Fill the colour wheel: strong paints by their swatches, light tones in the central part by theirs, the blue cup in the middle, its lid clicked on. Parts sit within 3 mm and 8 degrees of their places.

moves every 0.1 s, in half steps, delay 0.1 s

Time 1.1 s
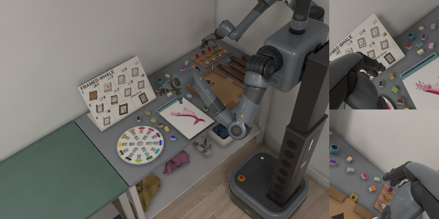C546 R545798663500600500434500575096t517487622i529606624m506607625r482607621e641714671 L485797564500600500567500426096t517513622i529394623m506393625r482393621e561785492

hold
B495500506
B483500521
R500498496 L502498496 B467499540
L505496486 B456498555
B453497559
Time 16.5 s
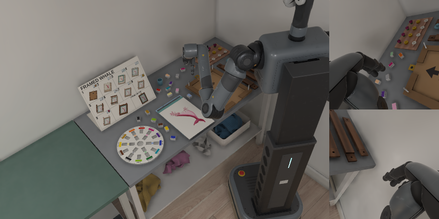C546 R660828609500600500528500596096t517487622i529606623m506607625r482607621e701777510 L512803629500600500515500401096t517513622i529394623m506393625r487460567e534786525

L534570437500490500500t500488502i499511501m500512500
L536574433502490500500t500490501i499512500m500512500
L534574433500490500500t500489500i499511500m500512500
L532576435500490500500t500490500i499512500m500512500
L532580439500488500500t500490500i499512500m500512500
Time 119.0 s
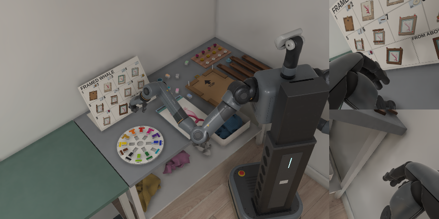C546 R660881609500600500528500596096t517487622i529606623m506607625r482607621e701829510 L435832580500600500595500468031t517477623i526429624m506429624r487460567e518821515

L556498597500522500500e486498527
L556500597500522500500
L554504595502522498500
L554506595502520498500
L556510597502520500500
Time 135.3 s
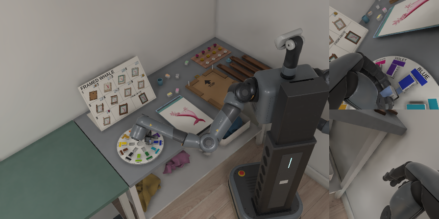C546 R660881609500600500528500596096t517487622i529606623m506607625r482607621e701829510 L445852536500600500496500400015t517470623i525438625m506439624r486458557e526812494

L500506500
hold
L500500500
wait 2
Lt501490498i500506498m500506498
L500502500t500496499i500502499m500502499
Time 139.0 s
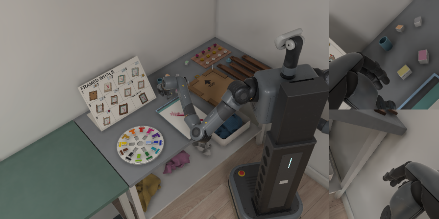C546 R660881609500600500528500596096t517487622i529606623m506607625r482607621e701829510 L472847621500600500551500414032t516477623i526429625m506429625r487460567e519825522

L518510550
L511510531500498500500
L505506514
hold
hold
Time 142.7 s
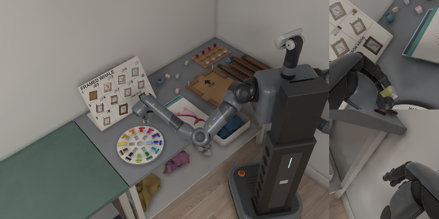C546 R660881609500600500528500596096t517487622i529606623m506607625r482607621e701829510 L439845568500600501516501401015t516470623i525438625m506439625r486457557e518812504

L448506405498516500500
L448510407498516500500
L453514416500514500500
L460516430500512500500
L472518451
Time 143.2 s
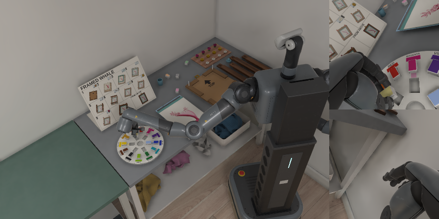C546 R660881609500600500528500596096t517487622i529606623m506607625r482607621e701829510 L424848542500600501500501400015t516470623i525438625m506439625r486457557e507800511

L483516470
L493510485
hold
L500500498
L500500498498502500500
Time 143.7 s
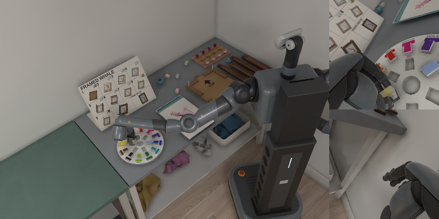C546 R660881609500600500528500596096t517487622i529606623m506607625r482607621e701829510 L421850536500600501498501400015t516470623i525438625m506439625r486457557e505798515

L500500500
hold
hold
hold
L500502500
L500506500
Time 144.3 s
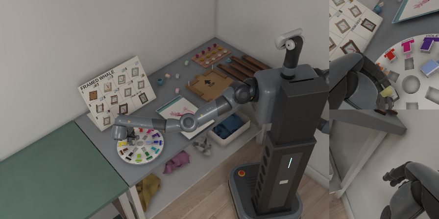C546 R660881609500600500528500596096t517487622i529606623m506607625r482607621e701829510 L421850536500600500497500400015t516470623i525438625m506439625r486457557e504797515

L500506500
L500506500
L500506500
L500506500
L500506500
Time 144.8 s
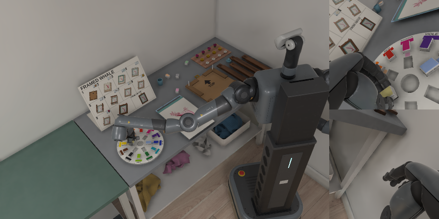C546 R660881609500600500528500596096t517487622i529606623m506607625r482607621e701829510 L421852536500600500497500400015t516470623i525438625m506439625r486457557e504797516

L500506500
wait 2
L500500500
hold
Lt502488497i500506498m500505498
L500500500t501496499i500502499m500502499
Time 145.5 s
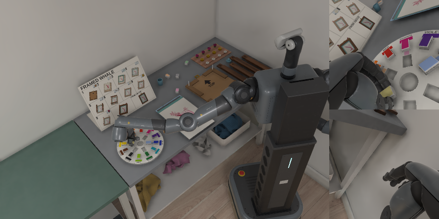C546 R660881609500600500528500596096t517487622i529606623m506607625r482607621e701829510 L421853536500600500497500400015t516470623i525438625m506439625r486457557e504798517

L500502500t500501500i500499500m500499500
Lt500501500i500499500m500499500
Lt500502500i500498500m500498500
Lt500502500i500497500m500497500
Lt500505500i501492500m500493500r500501502
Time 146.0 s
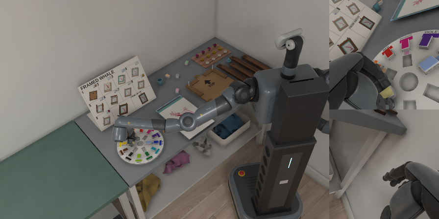C546 R660881609500600500528500596096t517487622i529606623m506607625r482607621e701829510 L421854536500600500497500400019t516473623i525437625m506437625r486457557e504798517

Lt500508500i501490500m500492500r500501505
L500500498t500508500i501490500r500501505
L500496498t500504500i501493500r500501506
L500492498t500502500i501494500m500497500r500501505
L500482500t500499500i500499500r500501504
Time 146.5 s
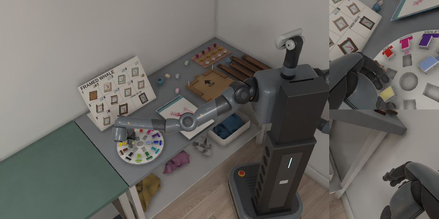C546 R660881609500600500528500596096t517487622i529606623m506607625r482607621e701829510 L421853536500600500497500400037t516481623i526425624m506429625r487459563e504797517

L502474502i500502500
L505466516r500500501
L511464535500496500500r500500501
L517466560500492500500i500501500
L523470580500490500500
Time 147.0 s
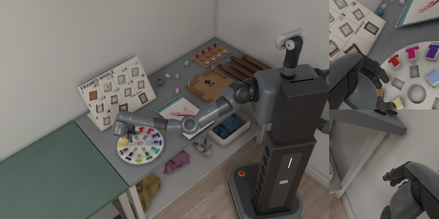C546 R660881609500600500528500596096t517487622i529606623m506607625r482607621e701829510 L422845541500600500499500400037t516480623i526426624m506427624r487460566e506798513

L528474595502490500500e520524482
L531478601502488500500
L533480601500486500500
L533480601500486500500
L533482603502486500500
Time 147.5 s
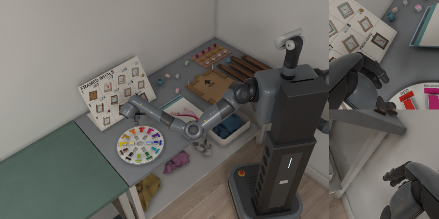C546 R660881609500600500528500596096t517487622i529606623m506607625r482607621e701829510 L430839567500600499510499401037t516480623i526426624m506427624r487460567e510805509

L535486604502484500500
L537486602500484500500
L539486600500484500500
L539486602502484500500
L541488600502484500500
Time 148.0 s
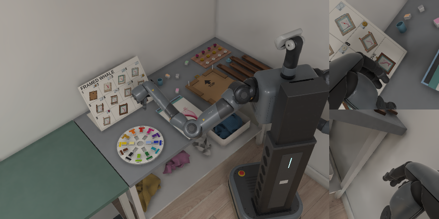C546 R660881609500600500528500596096t517487622i529606623m506607625r482607621e701829510 L440835594500600499524499403037t516480623i526426624m506427624r487460567e509808514

L541488600502484500500e485494529
L541490600500484500500
L545490598500484500500
L546490596502484502500
L547490599502484502500
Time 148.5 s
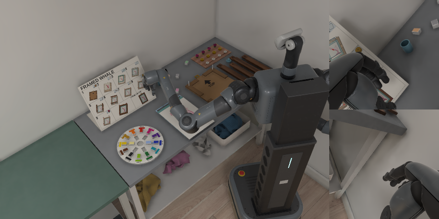C546 R660881609500600500528500596096t517487622i529606623m506607625r482607621e701829510 L451832621500600499538499408037t516480623i526426624m506427624r487460567e505807523

L547492599502482500500
L550492597502482500500
L550494597500484500500
L552494595500484500500
L554494595502484500500
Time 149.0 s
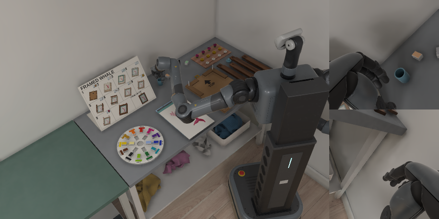C546 R660881609500600500528500596096t517487622i529606623m506607625r482607621e701829510 L465830649500600499554499416037t516480623i526426624m506427624r487460567e501805544

L556494595502484500500
L556494595502484500500
L558496596502486500500
L558498594500486500500
L560498592500486500500
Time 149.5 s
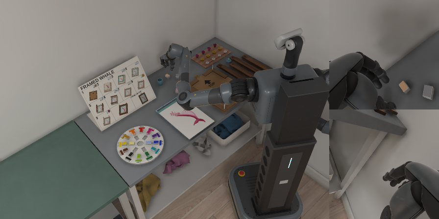C546 R660881609500600500528500596096t517487622i529606623m506607625r482607621e701829510 L480830675500600500566499425037t516480623i526426624m506427624r487460567e506805569

L560498590502486502500
L560500590502486502500
L562504590502486500500
L562506590502488500500
L561510586500488500500
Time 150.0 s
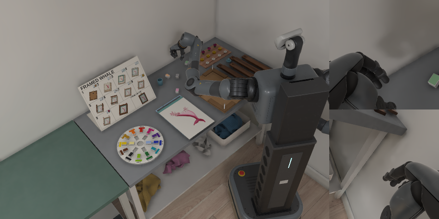C546 R660881609500600500528500596096t517487622i529606623m506607625r482607621e701829510 L494830696500600500574500433037t516480623i526426624m506427624r487460567e517804589

L556514575500490500500
L547518560502492500500
L532522541
L518520524
L505512509
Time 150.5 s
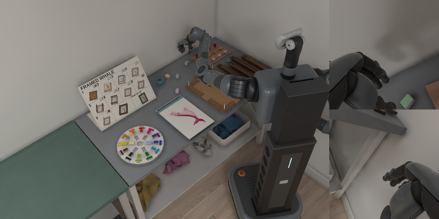C546 R660881609500600500528500596096t517487622i529606623m506607625r482607621e701829510 L506835713500600500579500438037t516480623i526426624m506427624r487460567e533798607

hold
hold
L502500500
L502502502
R500510500e500510500 L500510500e498506500
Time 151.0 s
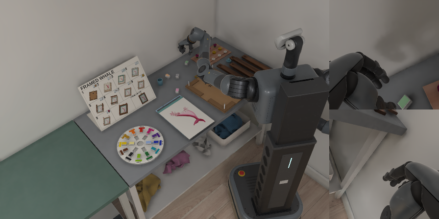C546 R660881609500600500528500596096t517487622i529606623m506607625r482607621e701829510 L507836713500600500579500438037t516480623i526426624m506427624r487460567e535798608

R500526500e500528500 L500526500e496524500
R500542500e500542500 L500542500e498540500
R500548500e500544500 L500550500e502546500
R500550500e500542500 L500550500e502544500
R500546500e500542500 L500544500e500542500
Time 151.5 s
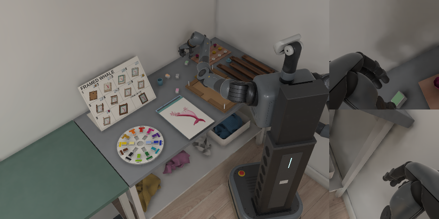C546 R660890609500600500528500596096t517487622i529606623m506607625r482607621e701836510 L507845713500600500579500438037t516480623i526426624m506427624r487460567e535806608

R500530500e500542500 L500530500e498538502
R500512500e500526500 Le498522502
R500502500
hold
L500502498
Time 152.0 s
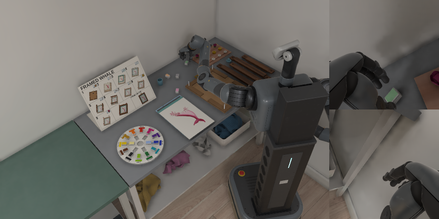C546 R660896609500600500528500596096t517487622i529606623m506607625r482607621e701844510 L507850713500600500579500438037t516480623i526426624m506427624r487460567e535813608

hold
L498504500
L496510502500498502500
L496518504500496502500
L498524504
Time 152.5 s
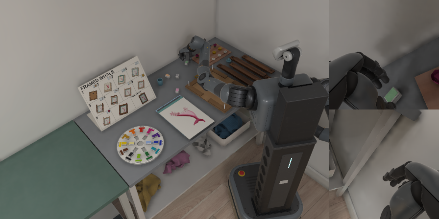C546 R660896609500600500528500596096t517487622i529606623m506607625r482607621e701844510 L506852713500600500579500439037t516480623i526426624m506427624r487460567e535813608

L498528502t500498500i500502500m500503500
L498522500t500495500i500504500m500505500
L500512500i500504500
L500506500t500496500i500504500m500505500
L500502500t500496500i500504500m500505500
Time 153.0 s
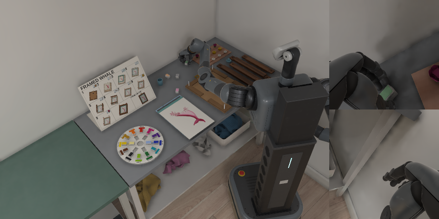C546 R660896609500600500528500596096t517487622i529606623m506607625r482607621e701844510 L506857714500600500580500440028t517475623i526430624m506431624r487460567e537814608

Li500504500m500505500
Lt500496500i500504500m500505500
Lt500496500i500504500m500505500
Lt500496500i500504500m500505500
Lt501500500i500499500m500501500
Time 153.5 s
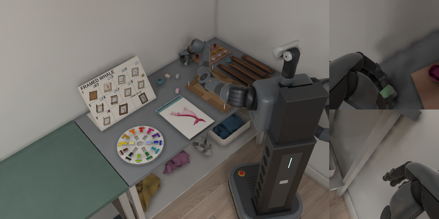C546 R660896609500600500528500596096t517487622i529606623m506607625r482607621e701844510 L506857714499600500580500440018t516471624i525435625m506438625r487460567e537814608

L500498500t501494498i500502499m500502498r500500499
L498490498t501488496i500505498m500504497r500500497
L495482491t501484495i499508498m500507497
L486480475498504500500r500500497
L476484458498508500500t501487496r500500497
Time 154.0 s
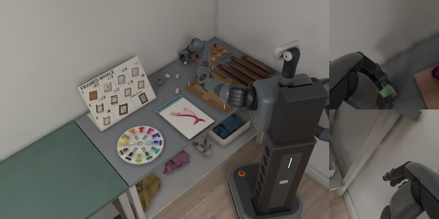C546 R660896609500600500528500596096t517487622i529606623m506607625r482607621e701844510 L505854712499600500579500439015t517469623i525436624m506439624r487460564e534815606

L462486436500516500500r500500497
L453486419500522498500r500500497
L446486407500524498500r500500497
L446488403498528498500e425512395
L448490403498530500500r500499498e431500393
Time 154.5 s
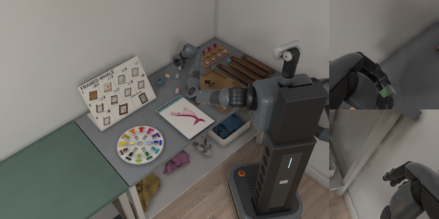C546 R660896609500600500528500596096t517487622i529606623m506607625r482607621e701844510 L494851693499600500568501427015t516469623i525436624m506439624r487460559e518822589

L450488403498530500500
L450490403498530498500
L451492401498532498500r500499498
L453492399500534498500
L453492399500534498500
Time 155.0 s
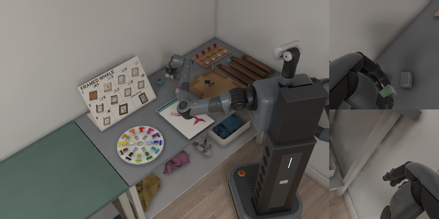C546 R660896609500600500528500596096t517487622i529606623m506607625r482607621e701844510 L481848667499600500544500410015t516469623i525436624m506439624r487458557e503820560

L453492399498534498500
L455492400498534498500
L457492400498534500500
L457494398498536500500
L457494396498536498500
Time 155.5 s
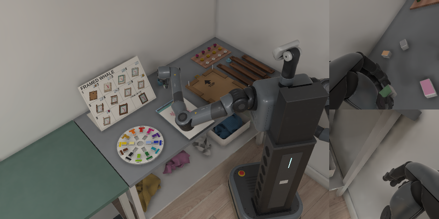C546 R660896609500600500528500596096t517487622i529606623m506607625r482607621e701844510 L470845641499600500514500401015t516469623i525436624m506439624r487458556e500815536

L457494396500534498500
L459496396500534498500
L461498396498536498500
L463498394498536498500
L465498394498536498500
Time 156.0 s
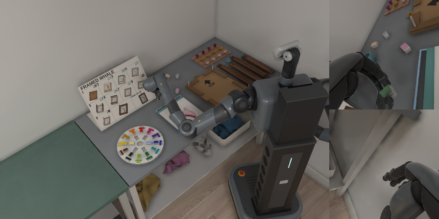C546 R660896609500600500528500596096t517487622i529606623m506607625r482607621e701844510 L460844614499600500481500402015t516469623i525436624m506439624r487458556e504817522

L465498394498536498500
L467498395498534498500
L467500393498534498500
L470502391498534498500
L472502391498534498500e498468480
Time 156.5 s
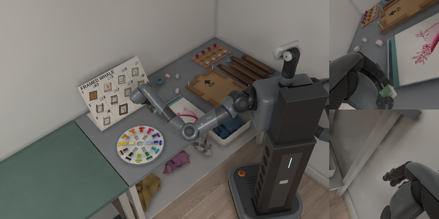C546 R660896609500600500528500596096t517487622i529606623m506607625r482607621e701844510 L451843586499600501451500413015t516469623i525436624m506439624r487458556e505816516

L472502391498532498500e497444470
L474502391498532498500e497430470
L476504391498530500500e496438478
L478504392498530500500e495446488
L477506394500528498500e492462501
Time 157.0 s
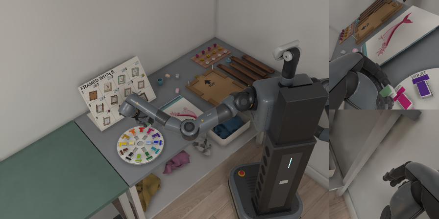C546 R660896609500600500528500596096t517487622i529606623m506607625r482607621e701844510 L444843557499600500427499431015t516469623i525436624m506439624r487458556e504803509

L479508396500528498500e493478509
L481512396498526500500e495480510
L484518408498522500500e488474517
L489520425498516500500e488474519
L493520449498510500500e492488517
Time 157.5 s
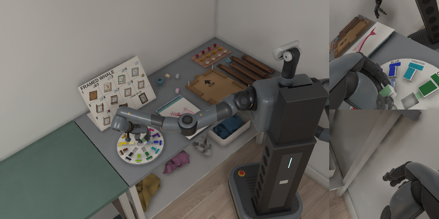C546 R660896609500600500528500596096t517487622i529606623m506607625r482607621e701844510 L439847531500600501413500450015t516469623i525436624m506439624r487458556e503795511

L497518468e497498510
L497512486
Lt503487497r500499500
hold
hold
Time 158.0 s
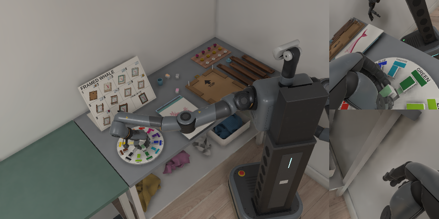C546 R660896609500600500528500596096t517487622i529606623m506607625r482607621e701844510 L438850525500600500412499452015t517469623i525436624m506439624r486457556e501794514

L502502502500506500500
L502504502500512500500
L500504502500514500500
L500504500500514498500
L500508500
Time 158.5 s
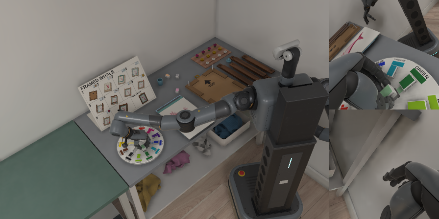C546 R660896609500600500528500596096t517487622i529606623m506607625r482607621e701844510 L438850525500600500408499460015t517469623i525436624m506439624r486457556e501793515

L500510500
L500510500
L500506500t501487496m500507497
L500504500
L502504500
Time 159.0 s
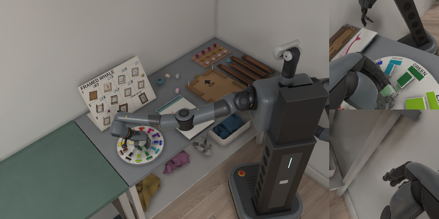C546 R660896609500600500528500596096t517487622i529606623m506607625r482607621e701844510 L438853525500600500408500462015t517469623i525436624m506439624r486457556e500793518

hold
L500502500
hold
hold
Lt501490498i500505499m500505498
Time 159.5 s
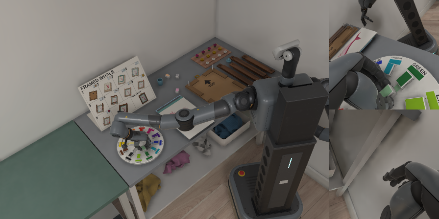C546 R660896609500600500528500596096t517487622i529606623m506607625r482607621e701844510 L438853525500600500408500462015t517469623i525436624m506439624r486457556e500794518

Lt500497499i500502499m500502499
L500502498t500501500i500499500m500499500
Lt500501500m500499500
L500500500t500501500i500498500m500498500
Lt500502500i500497500m500498500
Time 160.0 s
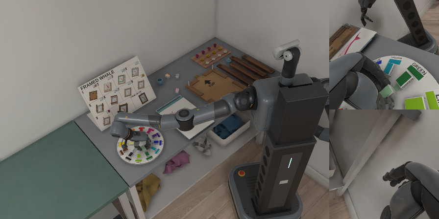C546 R660896609500600500528500596096t517487622i529606623m506607625r482607621e701844510 L438853525500600500408500462019t517471623i525435625m506437625r486457556e500794518

Lt500506500i501494500m500493500r500501502
Lt500508500m500492500r500501505
L500496500t501509500r500501505
L500492500t500504500i500499500m500498500r500501505
L502480500t500502500i500498500m500497500r500501505
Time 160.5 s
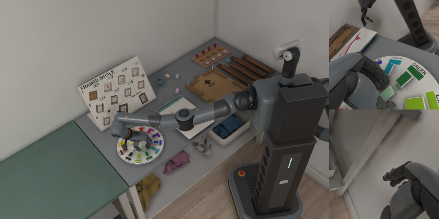C546 R660896609500600500528500596096t517487622i529606623m506607625r482607621e701844510 L438853525500600500408500462034t517479623i526429625m506429625r487458561e500794518

L502470502r500501505
L505458516
L509450539500496502500e506460480
L514452566500492502500e510462477
L520460590500490500500e510482483
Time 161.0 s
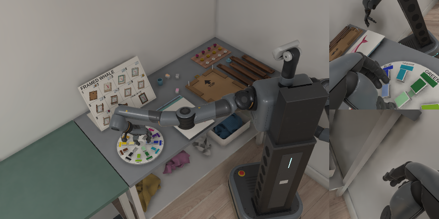C546 R660896609500600500528500596096t517487622i529606623m506607625r482607621e701844510 L439843531499600499408499460037t517480623i526427625m506426625r487459566e501787515

L521470604500488500500e501500492
L522480608500486500500
L522486608502486500500e495514506
L522488608502486500500e491516515
L522490610502486500500e490506523
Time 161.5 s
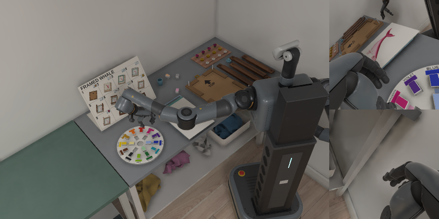C546 R660896609500600500528500596096t517487622i529606623m506607625r482607621e701844510 L445837559500600499413499450037t517480623i526427625m506426625r487459566e502786513

L524494613502486500500e489490529
L524498611500486500500
L524498611500484500500
L522500610502484500500e490482543
L522504610502484500500e491470551
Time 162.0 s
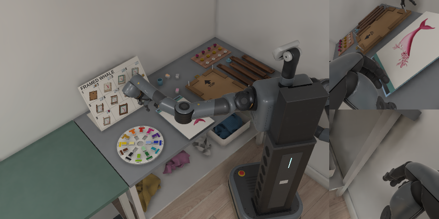C546 R660896609500600500528500596096t517487622i529606623m506607625r482607621e701845510 L452835589500600499421499439037t517480623i526427625m506426625r487459566e499785522

L523506606502486500500
L521506602502486500500e495480556
L518506590502488502500e496488550
L513506577502488502500e492510539
L512506571502490500500e491538531
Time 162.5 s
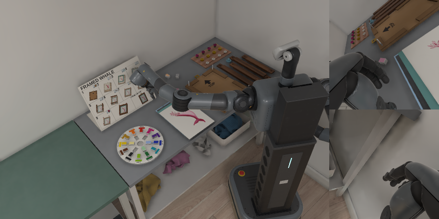C546 R660896609500600500528500596096t517487622i529606623m506607625r482607621e701844510 L458836615500600499429499429037t517480623i526427625m506426625r487459566e497778536

L515506582502490500500e491564535
L519508600500488502500
L524510613500486502500
L524512615502486502500
L524514613502486502500
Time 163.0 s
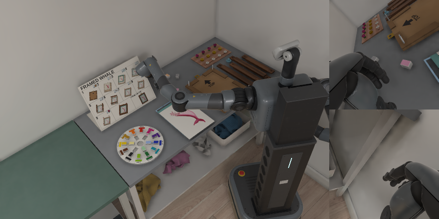C546 R660896609500600500528500596096t517487622i529606623m506607625r482607621e701844510 L462839639501600499438500422037t517480623i526427625m506426625r487459566e496792549

L522516610502486502500
L522520610502486502500
L522524608502488502500
L521526600502490502500
L516530586502490502500
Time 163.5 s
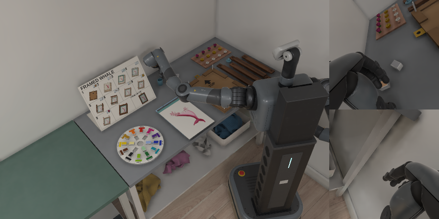C546 R660896609500600500528500596096t517487622i529606623m506607625r482607621e701844510 L470845671501600500448500414037t517480623i526427625m506426625r487459566e505801580

L511530561
L503528534500496502500
L499520514500498502500
L498510504
hold
